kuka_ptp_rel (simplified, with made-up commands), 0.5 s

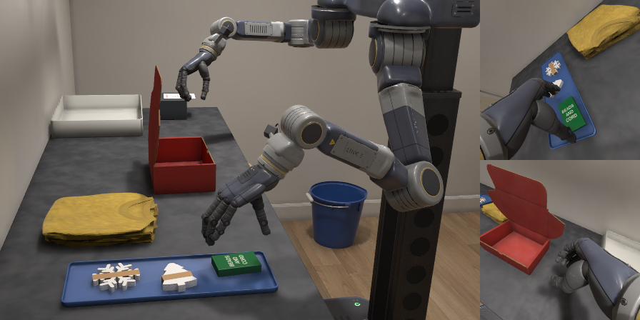R joints 87 81 -88 102 100 -54 11, 461 -296 953, -5 42 -90, 99 13 0, 28, tips 15 25 124, 21 69 126, 4 68 125, -12 69 122, -27 71 109. L joints 80 37 -57 98 40 -79 -8, 468 418 857, 0 0 -100, -100 -6 0, 96, tips 15 10 124, 21 -103 125, 4 -103 126, -12 -104 122, -27 -99 105. Torso joints 539. Base. Camera 669 1401 1355, -19 -92 -33, -98 19 3

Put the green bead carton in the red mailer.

R: PTP_REL {A1 0.18, A2 -0.11, A3 0.03, A4 -0.08, A5 0.16, A6 -0.08, A7 -0.31}
R: GRIP(28.6)
L: PTP_REL {A1 0.02, A2 -0.05, A3 -0.05, A4 0.29, A5 -0.13, A6 -0.13, A7 0.15}
SET_base({forward 0.3, left 0.6, turn_left 0.02})
